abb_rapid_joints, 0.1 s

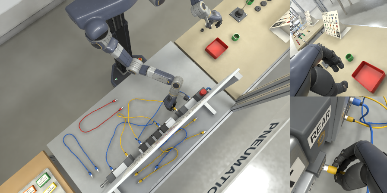R joints -26 42 4 50 -36 -87 123, 614 -91 909, 38 15 -91, -1 -98 -17, 0, tips 10 39 123, 24 58 125, 6 51 123, -10 41 58, -21 41 53. L joints 88 98 -100 121 42 -82 106, 405 458 1113, 17 14 -97, -44 -87 -21, 27, tips 15 -26 125, 23 -68 126, 6 -68 125, -10 -40 66, -21 -39 59. Torso joints 692. Base. Camera 641 -396 2173, -17 16 -97, 68 74 0
T_ROB_R: MoveAbsJ [-25.9,42.4,3.8,50.3,-35.8,-87.0,123.2], vmax, fine, tool0;
T_ROB_R: g_MoveTo 0.0;
T_ROB_R: Set_thumb [9.6,39.2,122.8];
T_ROB_R: Set_index [23.6,57.9,124.9];
T_ROB_R: Set_middle [6.3,50.6,123.5];
T_ROB_R: Set_ring [-9.8,40.9,57.7];
T_ROB_R: Set_little [-21.5,40.6,52.5];
T_ROB_L: MoveAbsJ [88.1,97.7,-100.1,121.1,41.6,-81.8,106.1], vmax, fine, tool0;
T_ROB_L: g_MoveTo 27.3;
T_ROB_L: Set_thumb [15.1,-25.9,124.6];
T_ROB_L: Set_index [23.4,-68.1,125.6];
T_ROB_L: Set_middle [6.5,-68.2,125.3];
T_ROB_L: Set_ring [-9.5,-40.2,66.1];
T_ROB_L: Set_little [-21.2,-39.1,59.4];
Set_torso [692.1];
Set_base [0.0,0.0,0.0];

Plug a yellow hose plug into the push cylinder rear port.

T_ROB_R: MoveAbsJ [-25.3,44.3,3.8,47.7,-36.1,-85.3,123.6], vmax, fine, tool0;
T_ROB_R: Set_thumb [17.6,65.3,111.8];
T_ROB_R: Set_index [20.6,43.9,119.9];
T_ROB_R: Set_middle [5.2,40.6,118.5];
T_ROB_R: Set_ring [-9.9,41.2,57.0];
T_ROB_R: Set_little [-21.5,41.6,51.5];
T_ROB_L: MoveAbsJ [87.7,97.6,-100.2,120.7,41.6,-81.9,106.1], vmax, fine, tool0;
T_ROB_L: Set_thumb [15.0,-26.0,124.6];
T_ROB_L: Set_index [23.4,-68.8,125.6];
T_ROB_L: Set_ring [-9.6,-40.5,66.0];
T_ROB_L: Set_little [-20.9,-39.3,59.2];
Set_base [0.1,0.0,0.0];
